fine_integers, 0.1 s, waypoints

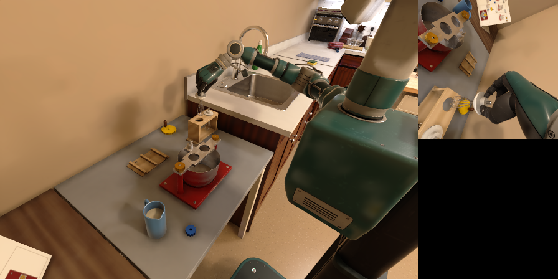R 633 -192 268, 47 1 -89, 0 100 1, 8, tips 16 29 124, 17 61 126, 6 44 64, -10 41 57, -21 41 52. Base. Camera 49 450 627, 51 -63 -58, -75 -66 7
63312,-19186,26788,65,26574,134,792,1553,2924,12420,1749,6060,12597,631,4371,6450,-961,4137,5677,-2149,4063,5203,0,0,0

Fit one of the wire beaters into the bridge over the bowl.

61949,-17671,28163,-44,26628,46,0,1840,4939,11732,1932,4025,11784,630,4469,6293,-1012,4186,5624,-2113,4061,5212,-5,1,6
